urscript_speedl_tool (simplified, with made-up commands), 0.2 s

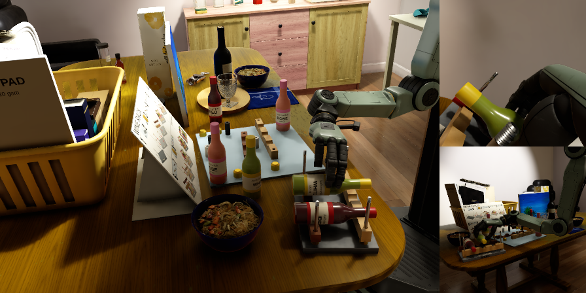R 242 560 828, -16 78 -60, -5 -62 -79, 45, tips 21 23 149, 30 87 150, 8 87 150, -13 52 67. Base. Camera 666, -3 47 88, 100 6 0

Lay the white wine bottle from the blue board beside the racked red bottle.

speedl(in_tool([0.000, -0.024, 0.027, -0.02, 0.01, -0.05]), a=5)
rq_move(190)
set_thumb([-0.006, 0.000, 0.000])
set_index([0.000, 0.000, 0.000])
set_middle([0.000, 0.000, 0.000])
set_ring([0.000, 0.000, 0.000])
set_base([0.000, 0.000, 0.00])
